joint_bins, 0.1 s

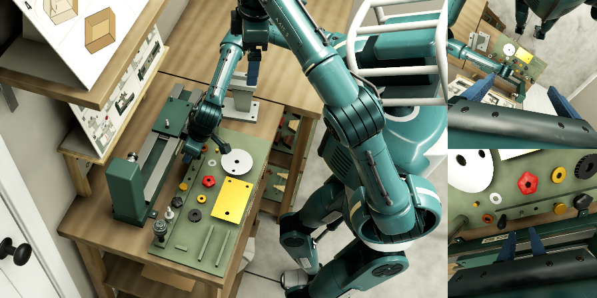R joints 88 35 -105 104 68 -75 95, 484 -147 87, 25 -10 -96, 35 94 0, 27. L joints 153 -5 -111 53 155 -110 58, 349 -48 563, 0 0 -100, 0 100 0, 110. Torso joints 448. Base. Camera 456 743 1324, -5 -59 -80, -100 3 4

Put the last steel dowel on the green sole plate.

125 127 127 130 124 128 133 63 128 128 128 128 128 128 128 255 128 128 128 128
